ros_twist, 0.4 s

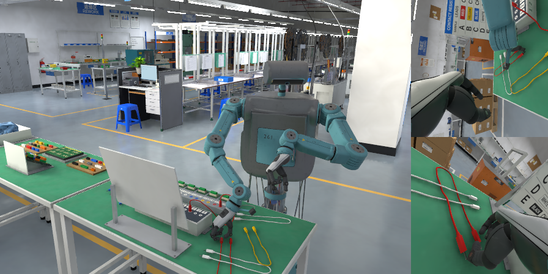R 560 -157 5, -1 0 -100, 72 -70 0, 11, tips 18 29 106, 17 65 108, 6 43 74. L 520 72 264, 41 40 -82, -70 71 0, 14, tips 15 -26 125, 15 -68 126, 6 -44 74. Base. Camera 1744 172 832, -91 -31 -28, -33 95 1

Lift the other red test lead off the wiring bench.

right_twist: {linear: {x: 0.000, y: 0.000, z: -0.016}, angular: {x: 0.00, y: 0.00, z: 0.00}}
right_gripper: {position: 0.011}
right_thumb: {thumb_x: 0.000, thumb_y: 0.000, thumb_z: 0.000}
right_index: {index_x: 0.000, index_y: 0.000, index_z: 0.000}
right_middle: {middle_x: 0.000, middle_y: 0.000, middle_z: 0.000}
left_twist: {linear: {x: 0.000, y: 0.000, z: 0.000}, angular: {x: 0.00, y: 0.00, z: 0.00}}
left_gripper: {position: 0.014}
left_thumb: {thumb_x: 0.000, thumb_y: 0.000, thumb_z: 0.000}
left_index: {index_x: 0.000, index_y: 0.000, index_z: 0.000}
left_middle: {middle_x: 0.000, middle_y: 0.000, middle_z: 0.000}
cmd_vel: {linear: {x: 0.000, y: 0.000}, angular: {z: 0.000}}
